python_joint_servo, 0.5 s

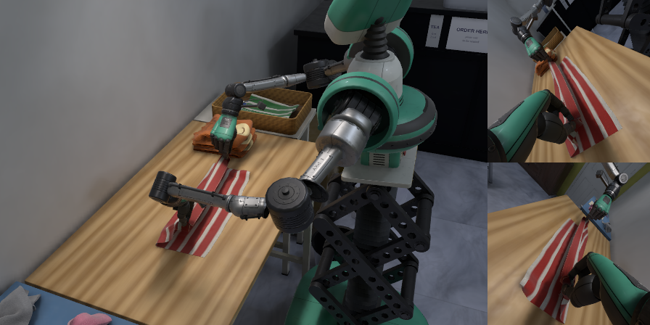R joints 59 30 -64 89 82 -64 -47, 482 -3 86, 8 0 -100, -3 100 0, 0, tips 16 40 122, 17 55 123, 7 45 63, -10 43 56, -22 42 51. L joints 36 67 -36 84 108 -74 -89, 461 360 88, 12 -1 -99, -4 100 -1, 0, tips 16 -41 123, 17 -55 124, 6 -45 63, -10 -43 56, -22 -42 51. Torso joints 280. Base. Camera -97 1294 978, 31 -78 -55, -93 -35 -3
right.servo_j([1.024, 0.528, -1.121, 1.557, 1.425, -1.122, -0.823])
right.gripper.move(0.000)
right.move_thumb(0.016, 0.040, 0.122)
right.move_index(0.017, 0.055, 0.123)
right.move_middle(0.007, 0.045, 0.063)
right.move_ring(-0.010, 0.043, 0.056)
right.move_little(-0.022, 0.042, 0.051)
left.servo_j([0.624, 1.173, -0.633, 1.473, 1.890, -1.295, -1.554])
left.gripper.move(0.000)
left.move_thumb(0.016, -0.041, 0.123)
left.move_index(0.017, -0.055, 0.124)
left.move_middle(0.006, -0.045, 0.063)
left.move_ring(-0.010, -0.043, 0.056)
left.move_little(-0.022, -0.042, 0.051)
torso.move(0.280)
base.move(0.000, 0.000, 0.000)

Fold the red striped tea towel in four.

right.servo_j([0.966, 0.545, -1.168, 1.569, 1.435, -1.082, -0.823])
right.move_thumb(0.020, 0.069, 0.108)
right.move_index(0.022, 0.027, 0.108)
right.move_ring(-0.010, 0.043, 0.055)
right.move_little(-0.021, 0.042, 0.051)
left.servo_j([0.566, 1.165, -0.664, 1.453, 1.890, -1.306, -1.564])
left.move_thumb(0.020, -0.071, 0.107)
left.move_index(0.022, -0.025, 0.107)
left.move_ring(-0.011, -0.042, 0.056)
left.move_little(-0.021, -0.041, 0.051)
torso.move(0.281)
